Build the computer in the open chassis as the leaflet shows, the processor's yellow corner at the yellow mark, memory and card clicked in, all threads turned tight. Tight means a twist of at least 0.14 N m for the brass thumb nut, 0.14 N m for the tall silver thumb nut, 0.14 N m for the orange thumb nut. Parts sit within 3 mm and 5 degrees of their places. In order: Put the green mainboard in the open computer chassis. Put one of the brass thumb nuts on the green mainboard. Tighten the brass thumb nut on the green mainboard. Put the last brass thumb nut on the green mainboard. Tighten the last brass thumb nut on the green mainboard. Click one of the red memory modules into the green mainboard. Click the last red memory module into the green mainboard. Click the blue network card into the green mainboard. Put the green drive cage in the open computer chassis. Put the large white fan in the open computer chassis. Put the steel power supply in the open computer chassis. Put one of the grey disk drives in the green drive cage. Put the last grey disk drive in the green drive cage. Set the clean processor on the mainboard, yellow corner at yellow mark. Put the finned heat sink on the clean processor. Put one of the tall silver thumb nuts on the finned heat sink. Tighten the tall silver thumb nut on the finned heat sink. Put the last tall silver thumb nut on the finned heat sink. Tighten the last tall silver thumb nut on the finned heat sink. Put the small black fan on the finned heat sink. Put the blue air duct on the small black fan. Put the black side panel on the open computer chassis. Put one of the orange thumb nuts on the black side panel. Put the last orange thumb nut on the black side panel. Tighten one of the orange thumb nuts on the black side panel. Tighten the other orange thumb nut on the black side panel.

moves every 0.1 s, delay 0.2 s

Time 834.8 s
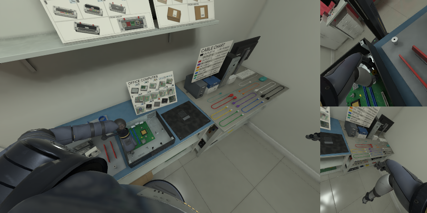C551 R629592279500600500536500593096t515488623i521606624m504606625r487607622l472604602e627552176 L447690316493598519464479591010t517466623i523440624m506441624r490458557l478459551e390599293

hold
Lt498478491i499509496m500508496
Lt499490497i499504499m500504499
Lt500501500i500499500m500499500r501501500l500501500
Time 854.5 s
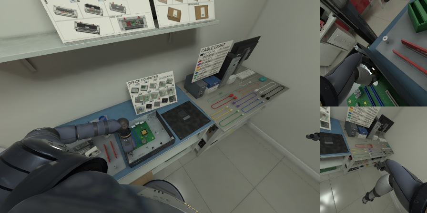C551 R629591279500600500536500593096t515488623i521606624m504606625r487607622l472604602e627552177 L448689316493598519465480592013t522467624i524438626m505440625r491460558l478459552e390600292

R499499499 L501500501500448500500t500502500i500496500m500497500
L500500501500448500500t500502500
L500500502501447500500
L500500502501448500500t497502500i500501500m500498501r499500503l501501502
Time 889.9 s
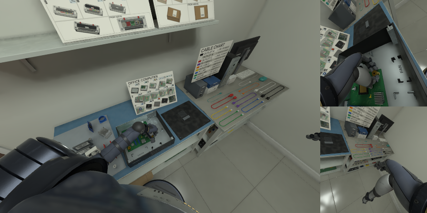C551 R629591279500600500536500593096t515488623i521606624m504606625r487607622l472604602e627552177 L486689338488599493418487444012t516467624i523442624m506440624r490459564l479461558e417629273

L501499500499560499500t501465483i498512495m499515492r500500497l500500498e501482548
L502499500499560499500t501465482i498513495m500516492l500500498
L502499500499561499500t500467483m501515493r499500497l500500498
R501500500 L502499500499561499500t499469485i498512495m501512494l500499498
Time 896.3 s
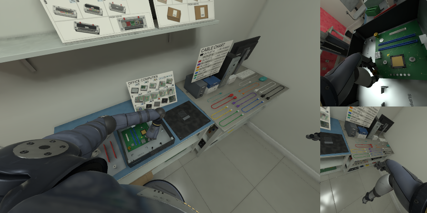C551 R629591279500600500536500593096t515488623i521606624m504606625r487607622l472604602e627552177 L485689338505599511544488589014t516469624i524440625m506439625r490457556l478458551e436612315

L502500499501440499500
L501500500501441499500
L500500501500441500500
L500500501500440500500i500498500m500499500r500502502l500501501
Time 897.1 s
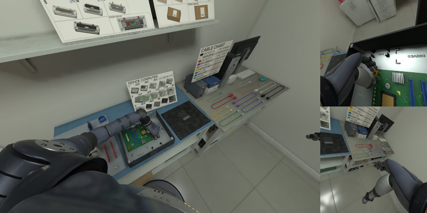C551 R629591279500600500536500593096t515488623i521606624m504606625r487607622l472604602e627552177 L486689338487599503404487525022t516472624i524435625m506434625r490460559l479461553e414620294

L500500500501440500500l500501503
R500500500 L501500501501441500500r500500502l501500502e519525446
L500499501501445501500r500500502
L499500500501464501500r500500502l501500502
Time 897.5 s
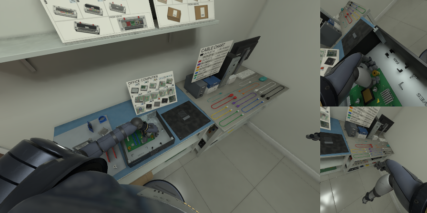C551 R629591279500600500536500593096t515488623i521606624m504606625r487607622l472604602e627552177 L486689339491599492420488441024t515473625i524434626m506434625r490460563l479461557e415628274

Lr500500502l500500502
Lr500500502
hold
hold
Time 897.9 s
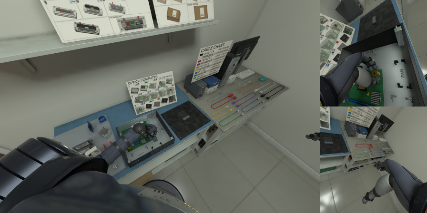C551 R629591280500600500536500593096t515488623i521606624m504606625r487607622l472604602e627552177 L486689339493599490443488419024t515473625i524434626m506434625r490460565l479461559e421632265

hold
Lt500494500i500506500m500504501
L500499500
Lt500494500m500504501
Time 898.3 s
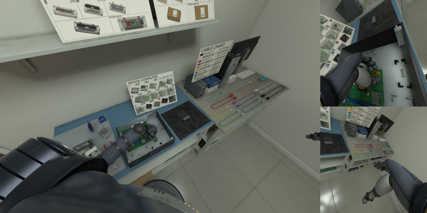C551 R629591280500600500536500593096t515488623i521606624m504606625r487607622l472604602e627552177 L486689339493599490442488419022t515472625i524435626m506435625r490460566l479461559e422632265

L499500500500504500500t500496499i499503499m500501499
L501500500500525500500t501488496i499505498m500504497r500500498l500500498
L502500500500547500500t500497499i500500499m500503499r499500500l501500500
L500500501500558500500t500496499i500499500m501500500e474473555
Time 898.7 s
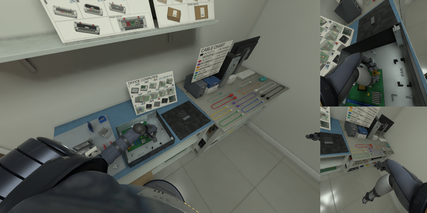C551 R629591280500600500536500593096t515488623i521606624m504606625r487607622l472604602e627552177 L486689338491599491430488429013t515468625i524441625m506438625r490460566l479461559e418630270

R500500501 L499500501500560500500t499488496i499503499m500503499r500500499l500499500
L500500501499560499500t499477492i498509497m500508497r501500497l500500498
L500499501499560499500t500472489i498512496m499511495e515488541
L501499501500560499500r500500497l501500497
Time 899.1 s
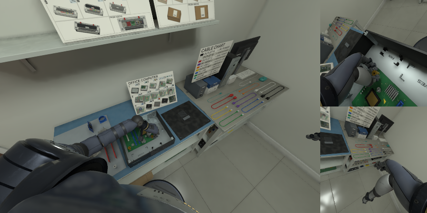C551 R629591279500600500536500593096t515488623i521606624m504606625r487607622l472604602e627552177 L486689338487599501401487508011t517467624i523442624m506440624r490460564l479461558e412620291

L502499501500560499500t498476490r500500497
L502499501499561500500t497478491i498508497m500509496l501499498
L502499501499561500500t496481493i499507498m500507497r500500497l500500498
L503499500499560500500t496484494i499506498m500506498l500500498
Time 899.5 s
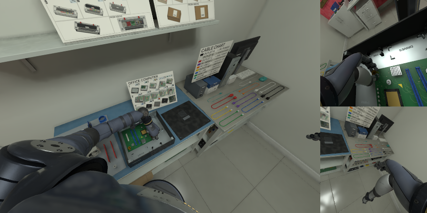C551 R629591279500600500536500593096t515488623i521606624m504606625r487607622l472604602e627552177 L485689338493599511444487582009t518465624i523443624m506440624r490460561l479460555e423616306

L503499500499560500500t495486495i499505498m500505498r500499497l500500498
L503499499499561500500t495488496i499504499m500504499l500499498
L503499499500557500500t495490497i499503499
L503499499500536500500t495491497r499499499l500499499
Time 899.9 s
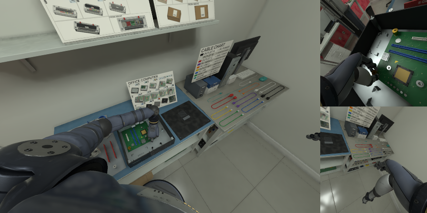C551 R629591279500600500536500593096t515488623i521606624m504606625r487607622l472604602e627552176 L485689339504599512529487595010t517466624i524442625m506439625r491459558l479460553e434613314

R500500499 Lt495492497i499503499m500504499l500499499
L503500497t495493498i499502499m500503499r499499499
R500500500 L503500497499501500500r500499499l500499499
Lm500504498r500498499
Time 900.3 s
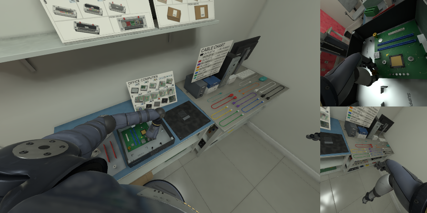C551 R629591279500600500536500593096t515488623i521606624m504606625r487607622l472604602e627552176 L485689339507599510557487581011t516466624i524442625m506438625r490459557l478459551e436611316

Lt496492497
Lt497494498m500503499r500499500
Lt499498500i500501500m500501500r500501500
L503499497500496500500t500501500i500499500m500499500
L503500497500475500500t500502500i500498500m500498500r500501500
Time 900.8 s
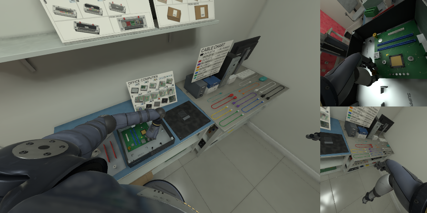C551 R629591279500600500536500593096t515488623i521606624m504606625r487607622l472604602e627552177 L485689339507599510557488581012t516467624i524442625m506438625r490457556l478458551e436611316

L503500497500453499500t499503500i500496500m500496500
L503500498500442499500t499504500i500496500m500495500
L501500500500440500500t499505500i500495500m500498500r500500503l500500503
L500500501500440500500t499503499r500501503l501502505
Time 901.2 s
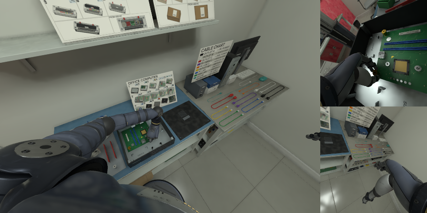C551 R629591279500600500536500593096t515488623i521606624m504606625r487607622l472604602e627552177 L486689338502599512514488598019t516470625i524438625m506435625r490458556l478458551e431614312

L500500501501441500500r500501507l501503505
L501500500501441500500l501502504
L501500500500440499500l500500503
L500500501501440499500r500500502l500500502
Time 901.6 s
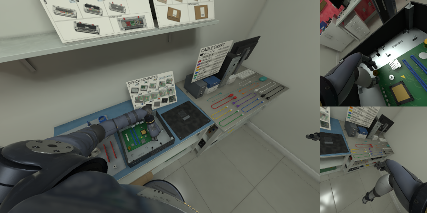C551 R629591279500600500536500593096t515488623i521606624m504606625r487607622l472604602e627552177 L486689338491599509432487572025t515473624i524434625m506434625r490459561l479461556e420618301

L499500501501441500500r500500502l500500502
L500500501501441500500r500500502
L500500501501440500500e501518454
L501500501501440500500
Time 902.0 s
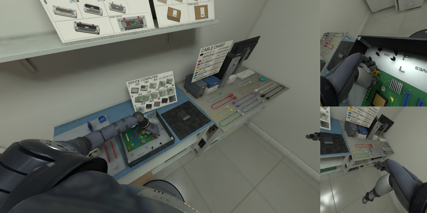C551 R629591279500600500536500593096t515488623i521606624m504606625r487607622l472604602e627552177 L486689338487599499401487492025t515473624i524434625m506434625r490459565l478461559e411622286

L500499500501444500500
L499499500501465501500
L499500500501487501500
hold
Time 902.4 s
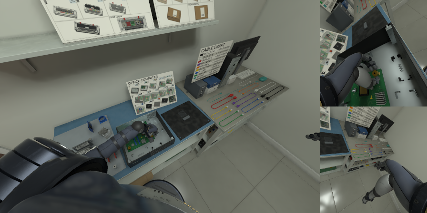C551 R629591280500600500536500593096t515488623i521606624m504606625r487607622l472604602e627552177 L486689338493599489439488422025t515473624i524434625m506434625r490459566l478461559e419631268

hold
hold
hold
Lt500496500i500504500m500505500
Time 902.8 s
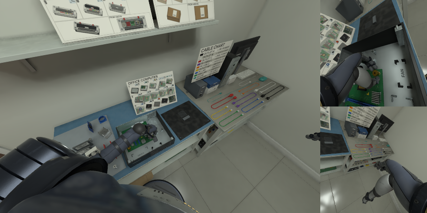C551 R629591279500600500536500593096t515488623i521606624m504606625r487607622l472604602e627552176 L486689338493599490443488419025t515473624i524434625m506434625r490459566l478461559e420631266

hold
Li500505500m500505500
Lt500497500i500504500m500503500
Li499501499m500501499
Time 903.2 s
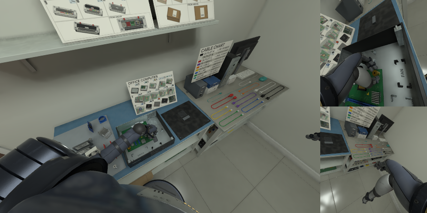C551 R629591280500600500536500593096t515488623i521606624m504606625r487607622l472604602e627552177 L486689339493599490443488419018t515470624i524437625m506438625r490459566l478461559e419631267

Lt502483494i498507497m500508496r500500498l500500499
Lt503469486i497514494m499515492r500500497l501500497
Lt504463481i498517493m499518491
L501499501t504465482i498517493m499517491r500500497
Lt503465482i497517493m499518491r500500497l501500498
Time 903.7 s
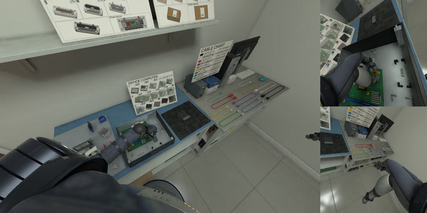C551 R629591279500600500536500593096t515488623i521606624m504606625r487607622l472604602e627552177 L486689338493599490443488419011t516467623i523441624m506441624r490459563l479461557e420631267

R500500500 L501499501500514500500t502466483i497515494l500500498
L501499501500538500500t501469485i497512495m500517492r500500497l500500498e475483536
L500499501500554500500t498473488i498509497m503515493l500500498
L500499501500559500500t495478490i498506498m503511495r500499497l500499498
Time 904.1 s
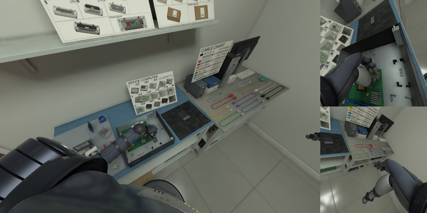C551 R629591280500600500536500593096t515488623i521606624m504606625r487607622l472604602e627552177 L486689338491599491431487429005t520463622i523446623m502442624r490459560l479461555e414628274

L500500501500560500500t493481492i499505498m502510495l500499498e498478549
L500500501499561499500t492484494i500503499m500508497
L500500501499561499500t490487495i500501499m500507497r499499498l500499499
L501500501499560499500t490489496i500499500m500506498l500499499
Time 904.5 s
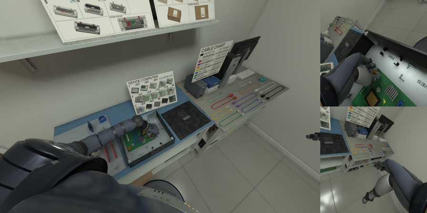C551 R629591279500600500536500593096t515488623i521606624m504606625r487607622l472604602e627552177 L486689338487599502401487507007t521465623i523445623m506441624r490459557l479460552e412618294

L501500502499560499500t490490496r499499499
L502500501499561500500t491488496m501507497
L502500501500561500500t492485494i499502499m500510495r500499500
L503500501500561500500t494480492i499504499m500512494
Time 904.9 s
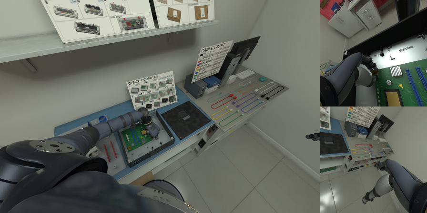C551 R629591279500600500536500593096t515488623i521606624m504606625r487607622l472604602e628552177 L485689338493599511444488582009t518466623i524444624m506440625r490458556l478459551e424615308

L503500501499561500500t494479491
L503499500499561500500t495476489i499506498m499514493
L503500499499547500500
L504500498500523500500t494477490m499515493
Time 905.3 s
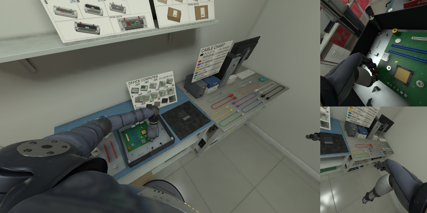C551 R629591279500600500536500593096t515488623i521606624m504606625r487607622l472604602e627552177 L485689339504599512529487595009t517465623i524444624m507440625r490457556l478459551e435611316

L504499497500507500500t494478491
L503499497
Lt493480492i499504499m500514494
Lt496490496i499502499m500507497
